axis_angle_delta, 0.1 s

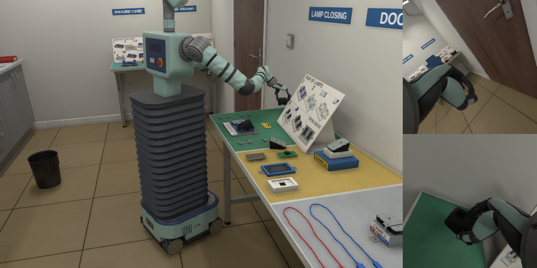R 564 -337 85, 13 -4 -99, 58 -81 11, 42, tips 13 13 105, 18 67 105, 3 67 105. L 515 321 118, 33 5 -94, -64 -72 -27, 0, tips 14 -33 90, 16 -42 91, 6 -37 57. Base. Camera -877 -1592 652, 52 77 -38, 82 -57 -4

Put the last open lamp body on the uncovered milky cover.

right position: -3.6 0.2 1.0; rotation: -0.22 -0.30 0.93 13.5; gripper: 2.7; thumb: 0.2 3.2 -1.0; index: -0.1 -2.2 -0.5; middle: 0.0 -1.3 -0.4
left position: 0.0 0.0 0.0; rotation: 0.97 -0.12 0.21 0.1; thumb: 0.0 -0.1 -0.1; index: 0.0 0.2 -0.1; middle: 0.0 0.0 0.0
base: 0.0 0.0 0.0
